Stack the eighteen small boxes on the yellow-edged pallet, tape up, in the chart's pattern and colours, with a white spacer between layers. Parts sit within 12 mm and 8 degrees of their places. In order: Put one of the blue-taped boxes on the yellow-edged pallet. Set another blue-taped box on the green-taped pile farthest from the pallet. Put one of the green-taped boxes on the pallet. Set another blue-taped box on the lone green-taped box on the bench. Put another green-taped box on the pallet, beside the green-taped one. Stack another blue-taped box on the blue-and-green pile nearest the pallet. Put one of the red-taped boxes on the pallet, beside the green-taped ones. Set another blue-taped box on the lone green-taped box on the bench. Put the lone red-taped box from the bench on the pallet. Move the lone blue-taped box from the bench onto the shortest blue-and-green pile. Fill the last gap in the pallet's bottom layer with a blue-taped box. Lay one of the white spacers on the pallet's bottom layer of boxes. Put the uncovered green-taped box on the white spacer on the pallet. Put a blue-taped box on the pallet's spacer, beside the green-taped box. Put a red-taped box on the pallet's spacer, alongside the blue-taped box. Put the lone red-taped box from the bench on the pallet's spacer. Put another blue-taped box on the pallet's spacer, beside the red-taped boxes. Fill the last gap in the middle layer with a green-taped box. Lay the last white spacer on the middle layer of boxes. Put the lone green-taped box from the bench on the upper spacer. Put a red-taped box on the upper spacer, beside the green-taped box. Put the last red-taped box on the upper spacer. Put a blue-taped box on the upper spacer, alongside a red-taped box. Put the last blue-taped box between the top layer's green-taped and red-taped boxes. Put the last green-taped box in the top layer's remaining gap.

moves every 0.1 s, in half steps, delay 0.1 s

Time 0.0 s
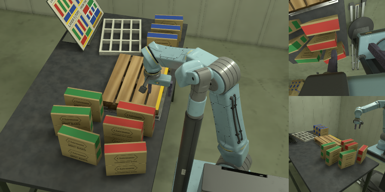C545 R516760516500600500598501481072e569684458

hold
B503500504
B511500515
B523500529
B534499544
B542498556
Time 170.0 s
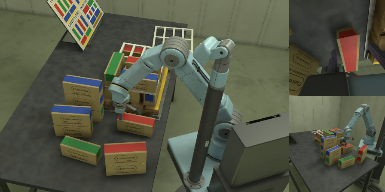C545 R482814522500600500524500597072e536701509

R501544502
R501540504
R502534507
R503516505
hold
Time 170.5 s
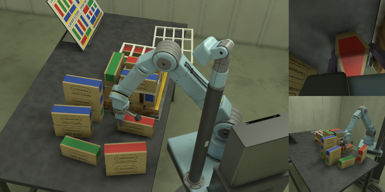C545 R483825523500600500524500597072e530708511

R500500500
hold
R500500500500500500460
R500500500500500500460
R500500500500500500460
R500500500500500500460
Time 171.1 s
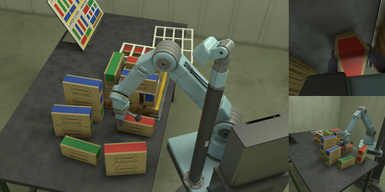C545 R483825524500600500524500597058e529708512

R500500500500500500490
R500500500500500500490
R500494500500500500490
R498470499
R500442500
R500414500
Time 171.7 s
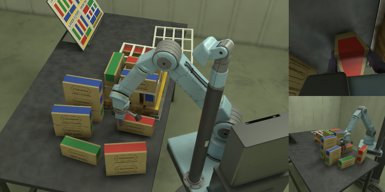C545 R482821524499600500524501597057e533705511

R500398500
R500392500
R500392500
R499394504501498498500
R500396508501496498500
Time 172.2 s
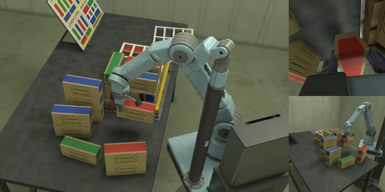C545 R482796524499600500524500597057e545695507

R501398519499490498500
R501402534498482499500
R498408549500474500500
R501418561500468500500
R501430569500466500500
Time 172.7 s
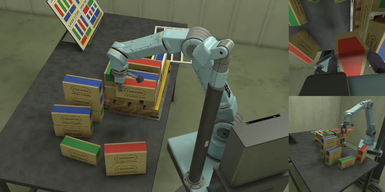C545 R483769531500600500511500599057e556689508

R502442571500466500500
R501454571501464498500
R501462571501464498500
R502466573501464498500e487514530
R502472571500464500500e487516532
